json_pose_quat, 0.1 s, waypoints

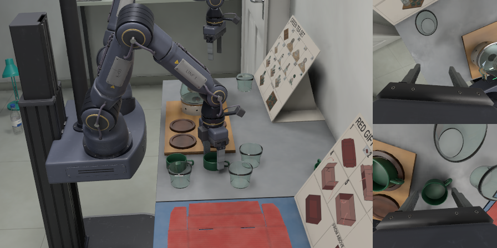R 394 -257 28, 0 0 -100, 34 -94 0, 85. L 462 318 153, 0 0 -100, -50 -86 0, 74. Base. Camera 265 -1587 871, 3 88 -48, 100 -6 -3
{"right": {"position": [0.394, -0.257, 0.028], "rotation": [0.000, 0.985, 0.174, 0.001], "gripper": 0.085}, "left": {"position": [0.462, 0.318, 0.153], "rotation": [0.001, -0.966, 0.260, -0.001], "gripper": 0.074}, "base": [0.000, 0.000, 0.000]}

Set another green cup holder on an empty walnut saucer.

{"right": {"gripper": 0.059}, "base": [0.000, 0.001, -0.001]}
